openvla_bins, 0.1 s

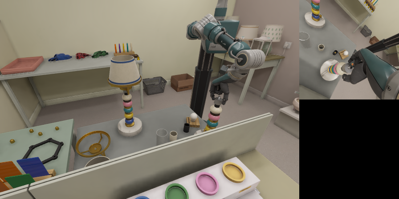R 326 1 695, 8 92 39, -38 -33 86, 29, tips 15 16 125, 15 77 125, 6 44 73, -10 40 63, -22 39 57. Base. Camera 659, -1 -86 -52

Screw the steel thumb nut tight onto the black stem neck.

128 128 129 128 107 115 77 128 128 128 128 128 128 128 128 128 128 128 128 128 128 128 128 128 128
